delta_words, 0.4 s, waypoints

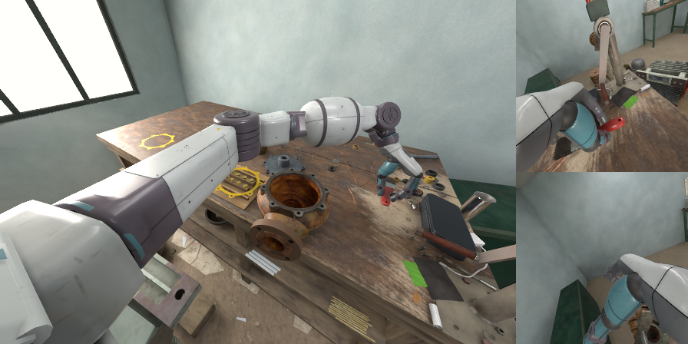R 727 29 80, 65 52 55, 64 0 -77, 119, tips 21 -14 152, 30 130 154, 6 130 155. L 440 412 412, -11 98 -16, -84 -1 54, 14, tips 22 -40 153, 30 -74 154, 7 -74 154. Base. Head 32 38. Camera 570, 0 61 79, 100 0 0

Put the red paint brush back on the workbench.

R down 1 tipaway 0t500500500i500500500m500500500 L right 4 down 75 away 2 tipaway 1 close 14t505473490i499521492m500505498 B500500500
